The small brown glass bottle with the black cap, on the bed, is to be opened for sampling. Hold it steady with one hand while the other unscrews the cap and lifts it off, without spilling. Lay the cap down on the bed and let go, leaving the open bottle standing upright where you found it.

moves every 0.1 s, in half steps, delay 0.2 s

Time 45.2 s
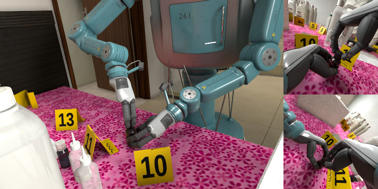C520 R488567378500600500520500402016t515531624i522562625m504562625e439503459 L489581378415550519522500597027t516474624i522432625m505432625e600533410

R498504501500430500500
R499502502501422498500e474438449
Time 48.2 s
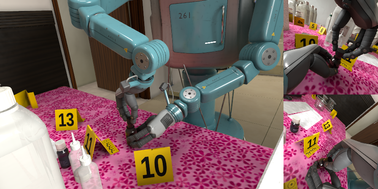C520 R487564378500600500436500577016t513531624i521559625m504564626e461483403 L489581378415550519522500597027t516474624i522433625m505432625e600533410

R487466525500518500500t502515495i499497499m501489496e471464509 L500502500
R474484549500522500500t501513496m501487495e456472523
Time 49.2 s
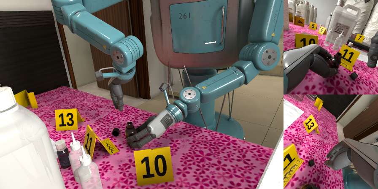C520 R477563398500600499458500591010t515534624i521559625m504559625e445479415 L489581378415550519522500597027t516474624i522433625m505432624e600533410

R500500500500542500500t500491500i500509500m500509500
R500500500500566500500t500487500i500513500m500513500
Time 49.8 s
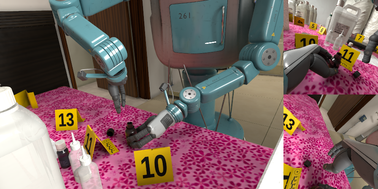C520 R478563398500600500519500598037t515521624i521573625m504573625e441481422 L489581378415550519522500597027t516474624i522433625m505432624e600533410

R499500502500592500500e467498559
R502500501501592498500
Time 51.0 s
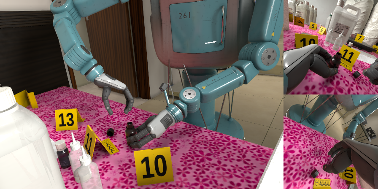C520 R476568399501598478599502512038t515520624i521573625m504573625e428480456 L489581378415550519522500597026t516474624i520432625m504432624e600533410

R494530500472520496500
R492536498474518497500
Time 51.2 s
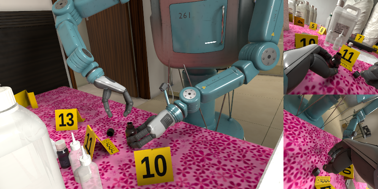C520 R475571399500595468600502504038t515520624i521573625m504573625e428481461 L489581378415550519522500597026t516474624i520432625m504432624e600533410

R494542492478516498500
R495542486485510500500
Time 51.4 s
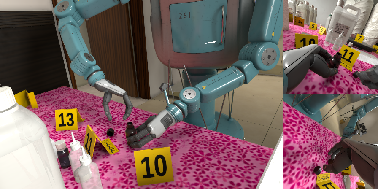C520 R474575398498591459600500497038t515520624i521573625m504573625e429483464 L489581378415550519522500597026t516474624i520432625m504432624e600533410

R498538483
R498530485
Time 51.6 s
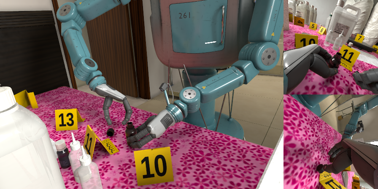C520 R473579396497589454600500493038t515520624i521573625m504573625e430486465 L489581378415550519522500597026t516474624i520432625m504432624e600533410

R501524488
R500514494 Lt501473491i499517495
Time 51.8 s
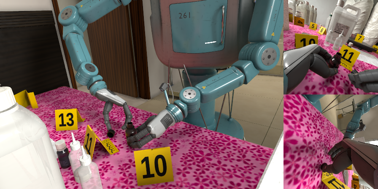C520 R473582395496588453600500493039t515520624i521573625m504573625e431489464 L489581378415550519522500597026t516474624i520432625m504432624e600533410

hold
R500500500
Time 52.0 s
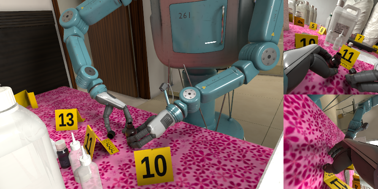C520 R473584394497588453600500493039t515520624i521573625m504573625e432491463 L489581378415550519522500597026t516474624i520432625m504432624e600533410

hold
Rt500498500i500502500m500502500
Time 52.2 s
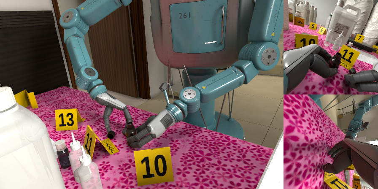C520 R473584394497588453600500493039t515520624i521573625m504573625e432491463 L489581378415550519522500597027t515474624i520432625m504432624e600533410

R496498501500502500500
R489498503500506500500i500503500
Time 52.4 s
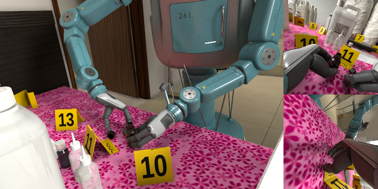C520 R473584394497588453600500493039t515520624i521574625m504574625e432491463 L489581378415550519522500597027t515474624i520432625m504432624e600533410

R482498504500508500500i500501500
R482498504500510500500
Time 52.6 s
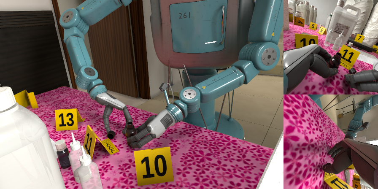C520 R472584394496588454600500491042t515518624i521575625m504575625e432491463 L489581378415550519522500597027t515474624i520432625m504432624e600533410

R485498496500510500500e496494501
R489500487500508500500e498496493
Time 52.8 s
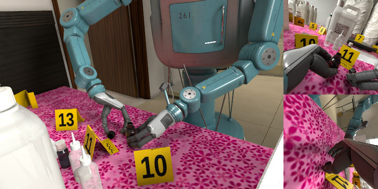C520 R470584395494588454599500487042t515518624i521576625m504575625e431490465 L489581378415550519522500597027t515474624i520432625m504432624e600533410

R494502484500508500500e501500490
R498502485
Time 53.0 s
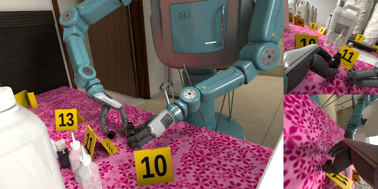C520 R469584393493588454599500484042t515518624i521576625m504575625e431490464 L489581378415550519522500597027t515474624i520432625m504432624e600533410

R499502487500504500500
R499502489
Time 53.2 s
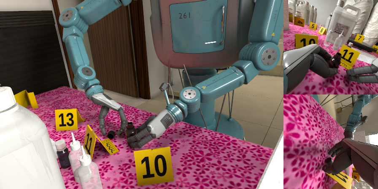C520 R469584392492588454598500482042t515518624i521576625m504575625e431490463 L489581378415550519522500597027t515474624i520432625m504432624e600533410

R500500494
hold
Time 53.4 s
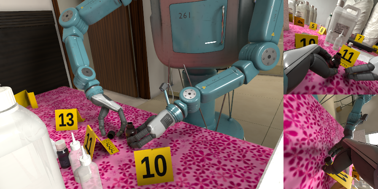C520 R468584391491588454598500481042t515518624i521576625m504575625e431490462 L489581378415550519522500597027t515474624i520432625m504432624e600533410

hold
hold
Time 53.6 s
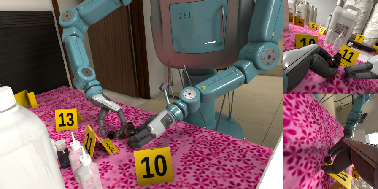C520 R468584390491588454598500481042t515518624i521576625m504575625e431490462 L489581378415550519522500597027t515474624i520432625m504432624e600533410

Rt501506500i500495500m500495500
Rt501511500i500489500m500489500
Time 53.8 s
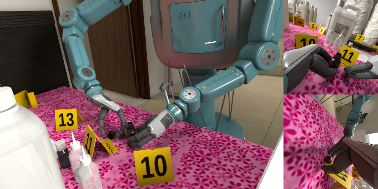C520 R469584390491588454598500481042t515518624i521576625m504575625e431490462 L489581378415550519522500597027t515474624i520432625m504432624e600533410

Rt500512500i500489500m500488500
Rt500510500i500489500m500493500
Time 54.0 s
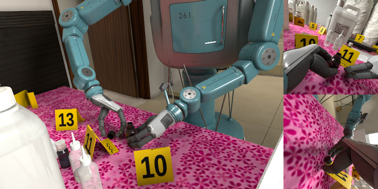C520 R469584390491588454598500481033t515523624i521571625m504570625e431490462 L489581378415550519522500597027t515474624i520432625m504432624e600533410

Rt500505499i500496499m500498499
Rt502515495i500491497m500496498
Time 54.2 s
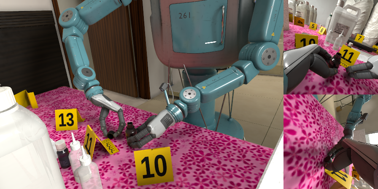C520 R469584390491588454598500481022t515528625i521565626m504565626e431490462 L489581378415550519522500597027t515474624i520432625m504432624e600533410

Rt503525490i499486494m500493496
Rt503525490i499484494m500492497
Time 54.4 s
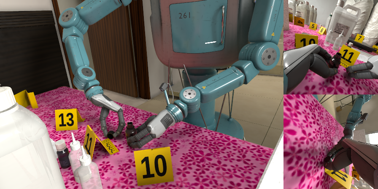C520 R469584390491588454598500481021t515529624i521564625m504565625e431490462 L489581378415550519522500597027t515474624i520432625m504432624e600533410

Rt502525491i499482494m500490497
Lt501473491
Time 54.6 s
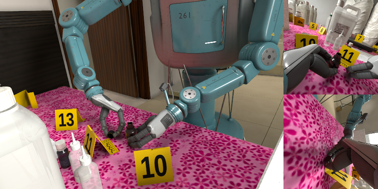C520 R468584390491588454598500481019t516531623i521565625m504565625e431490462 L489581378415550519522500597027t515474624i520432625m504432624e600533410

hold
hold
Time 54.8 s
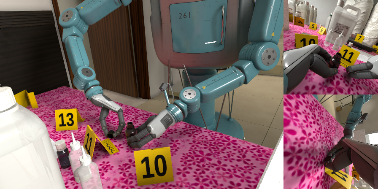C520 R468584390491588454598500481018t516531624i521564625m504564625e431490462 L489581378415550519522500597027t515474624i520432625m504432624e600533410

R501486502507502498500
R503470505514502495500
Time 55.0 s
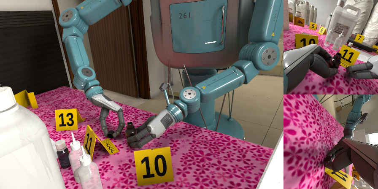C520 R468584390491588454598500481018t516531624i521564625m504564625e431490462 L489581378415550519522500597027t515474624i520432625m504432624e600533410

R502458507522500496500
R505458514529500493500
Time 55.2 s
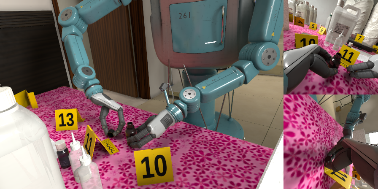C520 R469581391492591458598500480018t515531624i521564625m504564625e430487461 L489581378415550519522500597027t515474624i520432625m504432624e600533410

R503468519535502493500
R504480524538502492500e494478476
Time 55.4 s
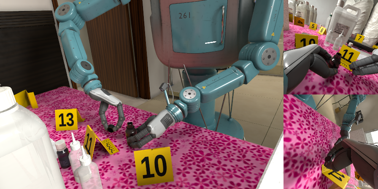C520 R469576393494594468598500480018t515531624i521564625m504564625e429483459 L489581378415549519522500597027t515474624i520432625m504432624e600533410

R508488525538502490500
R507494527538502492500
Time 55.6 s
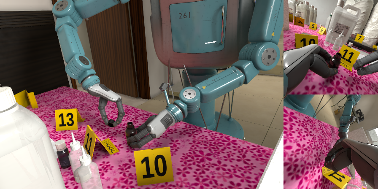C520 R470574396496598481598500479018t515531624i521564625m504564625e428480457 L489581378415550519522500597027t515474624i520432625m504432624e600533410

R507498529539502492500
R507498529538502492500
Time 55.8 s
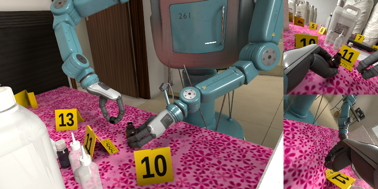C520 R471574399500600495598499479018t515531624i521564625m504564625e428480454 L489581378415550519522500597027t515474624i520432625m504432624e600533410

R505500528538502492500
R507504529538502492500
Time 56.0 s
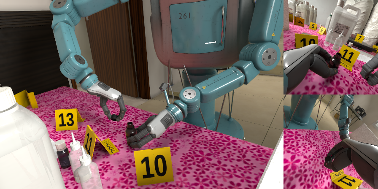C520 R471573403502600509597500478018t515531624i521564625m504564625e429480452 L489581378415550519522500597027t515474624i520432625m504432624e600533410

R505508526538502492500
R506512524536500491500e514516462
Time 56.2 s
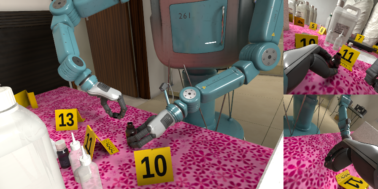C520 R472574406506597522597500477018t515531624i521564625m504564625e429481449 L489581378415550519522500597027t515474624i520432625m504432624e600533410

R505516520533500492500
R504520516529502493500
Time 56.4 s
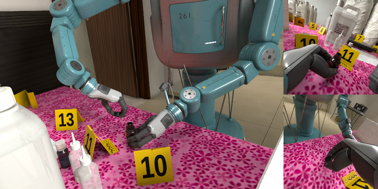C520 R473575410509593535597500477018t515531624i521564625m504564625e431483445 L489581378415550519522500597027t515474624i520432625m504432624e600533410

R503530511524502494500
R501536504520500495500
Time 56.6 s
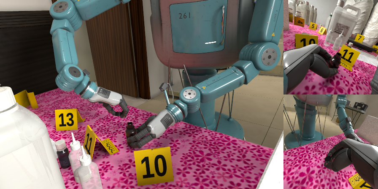C520 R473576412512588545597500476018t515531624i521564625m504564625e433486442 L489581378415550519522500597027t515474624i520432625m504432624e600533410

R500534500515500498500
R500526500511500499500
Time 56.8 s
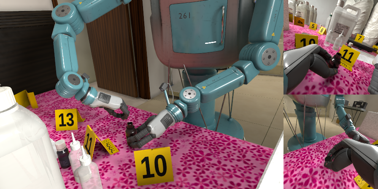C520 R474580413513584552597500476018t515531624i521564625m504564625e436490438 L489581378415550519522500597027t515474624i520432625m504432624e600533410

R498514499
R498506499t501524491i500483494m501491496
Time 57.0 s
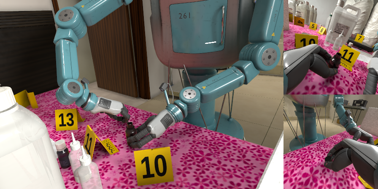C520 R474583413514582556597500476018t515531624i521564625m504564625e438493436 L489581378415550519522500597027t515474624i520432625m504432624e600533410

hold
hold
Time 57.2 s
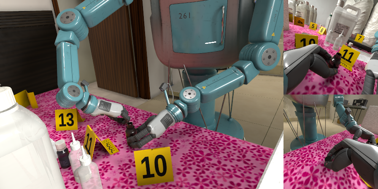C520 R474583413514582556597500476018t515531624i521564625m504564625e439494436 L489581378415550519522500597027t515474624i520432625m504432624e600533410

Rt501513496i499492497m500495498 Lt500486496i500509498m500504499
Rt501500500i499500500m499500500 Lt500499500i500501500m500501500
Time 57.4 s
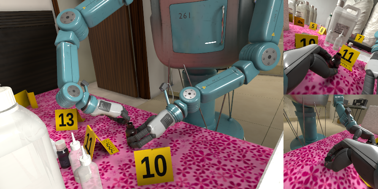C520 R474583413514582556597500476018t515531624i522564625m505564625e439494436 L489581378415550519522500597027t515474624i520432625m504432624e600533410

Rt501499500i499501500m499501500 Lt500501500i500499500m500499500
Rt501499500i500502500m500502500 Lt500501500i500498500m500498500
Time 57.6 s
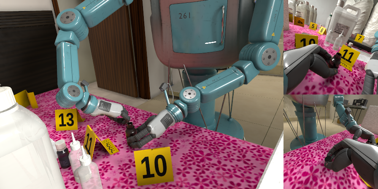C520 R474583413514582556597500476020t515529624i522564625m504564625e439494436 L489581378415550519522500597028t515475624i520432625m504431625e600533410

Rt500499500i500502500m500503500 Lt500501500i500498500m500498500
Rt500498500i500503500m500503500 Lt500502500i500498500m500497500
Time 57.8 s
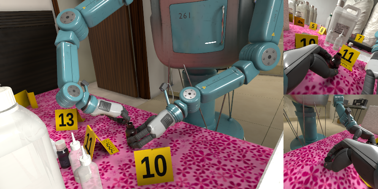C520 R473583413514582556597500476023t515528624i521566625m504565625e439494436 L489581378415550519522500597031t515476624i520430625m504430625e600533410

Rt500491500i500508500m500510500 Lt500510500i500492500m500492500
Rt500487500i500512500m500514500 Lt500514500i501487500m500487500
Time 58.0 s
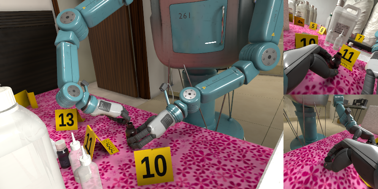C520 R473583413514582556597500476025t515527624i521567625m504566625e439494436 L489582378415550519522500597033t515477624i520429625m504429625e600533410

Rm500516500 Lt500511500i501490500m500490500
Rm500513500 Li501494500
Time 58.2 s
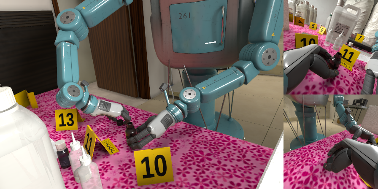C520 R473583413514582556597500476038t515520624i521573625m504574625e439494436 L489582378415550519522500597047t515484624i520422625m504422625e600533410

hold
hold
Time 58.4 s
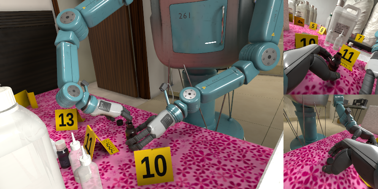C520 R473583413514582556597500476051t515515624i521578625m504582625e439494436 L489582378415550519522500597057t515489624i521417625m504417625e600533410

Rm500501501
Rm500499501
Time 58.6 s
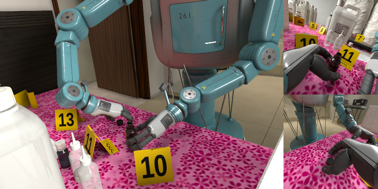C520 R474583413514582556597500476053t515514624i521579625m504585625e439494436 L489581378415550519522500597058t515490624i521417625m504417625e600533410

Rm500498501
Rm500497501
R501492498498500501500m500496500 L509494496
R499476496493500502500m499495500 L527484493
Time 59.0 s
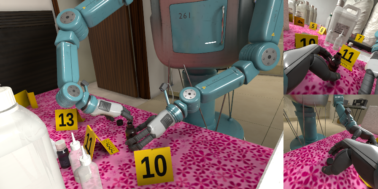C520 R474583413514582556597500476053t515514624i521579625m504584625e439494436 L489581378415550519522500597058t515490624i521417625m504417625e600533410

R496454491487500503500e471456521 L547470488
R492436490480500505500m500498500 L562458486
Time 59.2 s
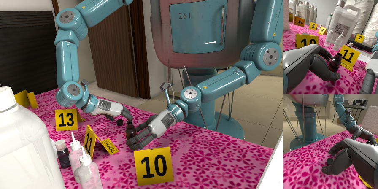C520 R474581412513583554597500476051t515514624i521579625m504581625e437492437 L491580377415550519522500598058t515490624i521417625m504417625e603533408

R491430494476500506500 L566448485
R491432502471500507500 L564440486e582482452
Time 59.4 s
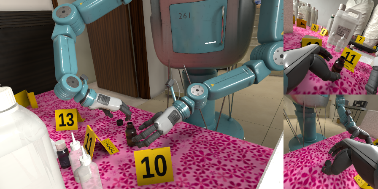C520 R473575411512587548597500476050t515514624i521579625m504580625e433485440 L498576375415550519522500598058t515490624i521417625m504417625e612533403

R492438506469500506500 L555442488e570480455
R492446508471500507500 L546450490e555480465
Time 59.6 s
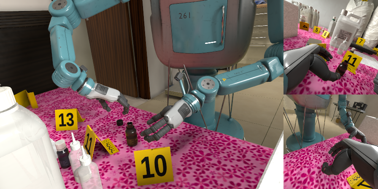C520 R472568411509592538597500476050t515514624i521579625m504580625e429479447 L505569374415550519522500598058t515490624i521417625m504417625e621531399

R494456509476500506500 L536458491
R494462509480500505500 L525468492
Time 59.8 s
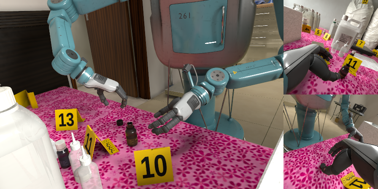C520 R471562411507596528597500476050t515514624i521579625m504579625e427475455 L510564373415550519522500597058t515490624i521417625m504417625e627529395

R494472507482500504500 L516480496
R496478505487500503500
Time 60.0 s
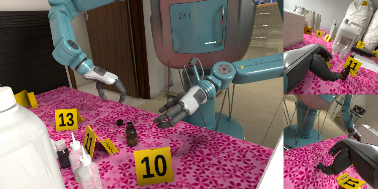C520 R470558412505598520597500476050t515514624i521579625m504579625e426472460 L513560372415550519522500597058t515490624i521417625m504417625e630528393

R499486504493500502500
hold
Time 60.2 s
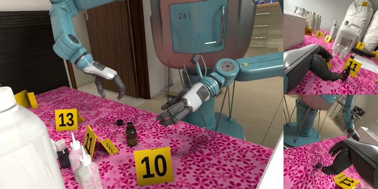C520 R469555412504599515597500476050t515514624i521579625m504579625e426470464 L514559372415550519522500597058t515490624i521417625m504417625e631527392

hold
L500500500
